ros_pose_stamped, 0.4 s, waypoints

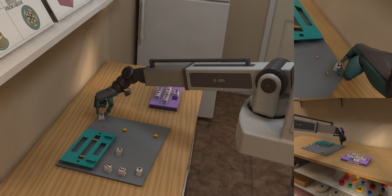R 789 -35 843, 11 6 -99, 85 51 12, 9, tips 15 27 122, 15 65 123, 6 36 87, -9 32 78, -18 33 70. Base. Camera 37 1384 1753, 31 -83 -46, -93 -37 5
pose: {position: {x: 0.7886, y: -0.0355, z: 0.8432}, orientation: {x: 0.494, y: 0.867, z: 0.053, w: 0.033}}
gripper: {position: 0.0087}
thumb: {thumb_x: 0.0149, thumb_y: 0.0268, thumb_z: 0.1222}
index: {index_x: 0.0154, index_y: 0.0647, index_z: 0.1225}
middle: {middle_x: 0.0059, middle_y: 0.0363, middle_z: 0.0868}
ring: {ring_x: -0.0087, ring_y: 0.0316, ring_z: 0.0780}
little: {little_x: -0.0182, little_y: 0.0325, little_z: 0.0698}
base: {forward: 0.0000, left: 0.0000, turn_left: 0.000}

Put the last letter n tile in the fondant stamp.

pose: {position: {x: 0.7888, y: -0.0353, z: 0.8308}, orientation: {x: 0.494, y: 0.867, z: 0.053, w: 0.033}}
gripper: {position: 0.0047}
thumb: {thumb_x: 0.0149, thumb_y: 0.0317, thumb_z: 0.1222}
index: {index_x: 0.0152, index_y: 0.0648, index_z: 0.1227}
middle: {middle_x: 0.0058, middle_y: 0.0364, middle_z: 0.0862}
ring: {ring_x: -0.0087, ring_y: 0.0313, ring_z: 0.0766}
little: {little_x: -0.0180, little_y: 0.0327, little_z: 0.0702}
base: {forward: 0.0001, left: 0.0000, turn_left: 0.000}
